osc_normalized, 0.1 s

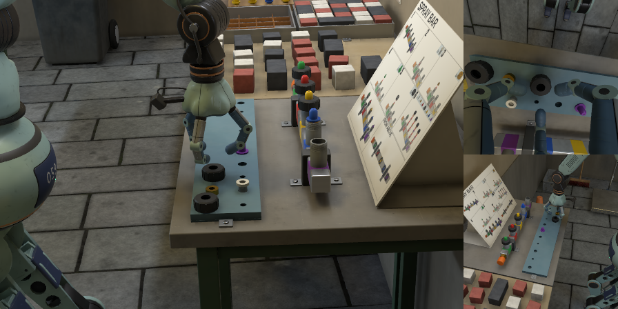R 402 -120 61, 1 0 -100, 37 93 0, 48, tips 0 -32 132, 27 16 132, -28 16 133. Base. Camera 447 -1407 647, -1 91 -41, 100 -1 -4

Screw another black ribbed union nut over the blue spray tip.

[-0.001, 0.002, -0.045, 0.000, 0.000, 0.000, 0.32, 0.000, 0.000, 0.000, 0.000, 0.000, 0.000, 0.000, 0.000, 0.000, 0.000, 0.000, 0.000]
